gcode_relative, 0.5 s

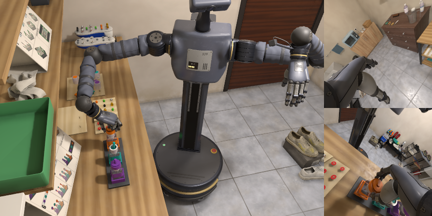R 423 -402 140, 4 -2 -100, -38 92 -3, 39, tips 15 18 124, 24 72 125, 7 73 125, -10 43 56, -22 42 51. L 421 354 471, 0 0 -100, -100 0 0, 96, tips 15 12 123, 21 -106 124, 4 -106 125, -13 -107 122, -28 -104 102. Base. Camera 1352 -9 1184, -73 -10 -68, -15 99 1

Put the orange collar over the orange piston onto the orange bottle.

T1 G91 G1 X1.9 Y-1.0 Z-10.9 A0.8 B2.0 C-7.9 S24.4
T1 M100 (index) -0.1 1.1 0.7
